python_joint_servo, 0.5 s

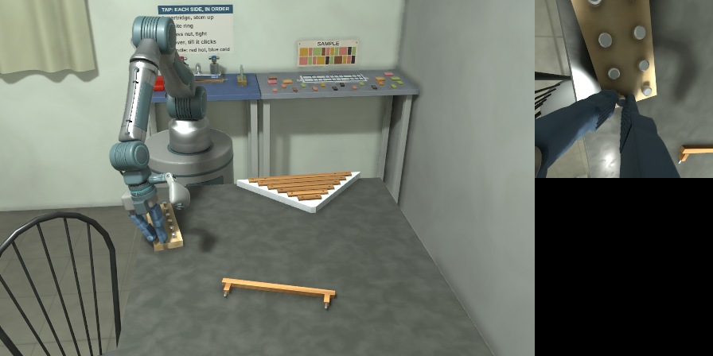R joints 35 38 98 21 44 -10, 537 -286 787, 16 19 -97, 62 74 25, 11. Torso joints 51. Base. Camera 1700 -596 1584, -77 43 -46, 48 88 0
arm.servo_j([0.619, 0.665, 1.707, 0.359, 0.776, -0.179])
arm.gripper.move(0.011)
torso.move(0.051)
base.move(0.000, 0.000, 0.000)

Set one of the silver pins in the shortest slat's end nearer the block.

arm.servo_j([0.571, 0.565, 1.758, 0.343, 0.811, -0.110])
arm.gripper.move(0.000)
